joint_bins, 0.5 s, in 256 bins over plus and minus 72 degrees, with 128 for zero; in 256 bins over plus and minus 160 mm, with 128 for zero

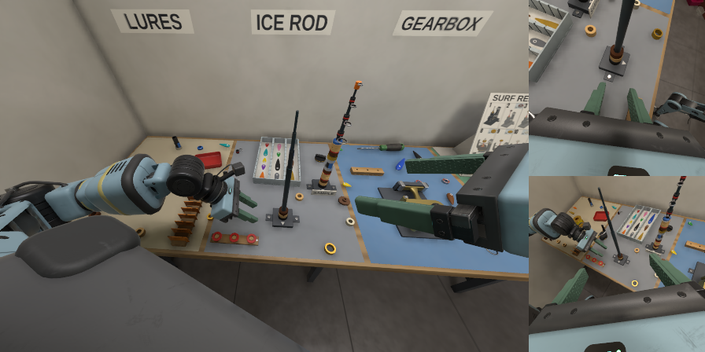R joints 119 47 -60 136 85 -67 33, 414 -51 332, 38 68 -63, 87 -49 0, 110. L joints 60 63 -43 131 70 -57 -6, 440 188 70, 33 -56 -76, -87 -49 -1, 40. Torso joints 362. Base. Head 26 46. Camera 202 35 505, 63 30 -72, 44 -90 0

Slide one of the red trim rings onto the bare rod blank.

128 128 128 128 128 128 128 254 120 164 135 133 174 131 74 92 128 128 128 128 128 128
